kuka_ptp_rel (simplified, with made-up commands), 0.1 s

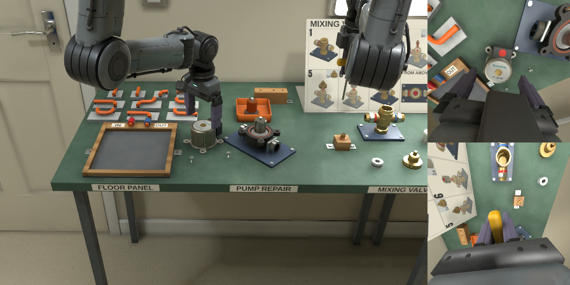R joints -17 -8 15 117 -21 -99 -95, 321 -280 198, 0 0 -100, -99 -17 0, 21. L joints -19 13 -25 104 -16 -80 -1, 255 127 91, 0 0 -100, -71 -71 0, 94. Torso joints 691. Base. Camera -767 89 701, 83 1 -56, 1 -100 0

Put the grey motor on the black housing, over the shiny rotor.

R: GRIP(14.8)
L: PTP_REL {A1 0.64, A2 0.21, A3 -0.66, A4 -1.47, A5 0.39, A6 1.06, A7 0.22}
